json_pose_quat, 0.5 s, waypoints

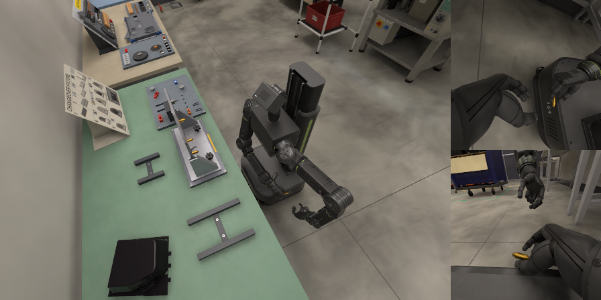R 37 238 263, -68 17 -71, 25 97 0, 12, tips 13 22 105, 13 57 106, 5 36 62, -8 33 55, -18 33 50. L 40 370 329, -38 -81 -45, -76 -1 65, 30, tips 12 -18 104, 20 -61 106, 5 -61 106, -8 -34 55, -18 -33 50. Base. Camera 518 687 1701, -13 -56 -82, -92 37 -11
{"right": {"position": [0.037, 0.238, 0.263], "rotation": [0.379, -0.116, -0.917, -0.046], "gripper": 0.012, "thumb": [0.013, 0.022, 0.105], "index": [0.013, 0.057, 0.106], "middle": [0.005, 0.036, 0.062], "ring": [-0.008, 0.033, 0.055], "little": [-0.018, 0.033, 0.050]}, "left": {"position": [0.040, 0.370, 0.329], "rotation": [0.516, 0.707, -0.476, 0.079], "gripper": 0.030, "thumb": [0.012, -0.018, 0.104], "index": [0.020, -0.061, 0.106], "middle": [0.005, -0.061, 0.106], "ring": [-0.008, -0.034, 0.055], "little": [-0.018, -0.033, 0.050]}, "base": [0.000, 0.000, 0.000]}

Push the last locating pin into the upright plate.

{"right": {"position": [0.041, 0.253, 0.262], "rotation": [0.377, -0.161, -0.910, -0.064], "gripper": 0.011, "index": [0.013, 0.056, 0.106], "ring": [-0.008, 0.034, 0.056]}, "left": {"position": [0.040, 0.370, 0.328], "thumb": [0.012, -0.017, 0.104], "little": [-0.017, -0.033, 0.050]}}
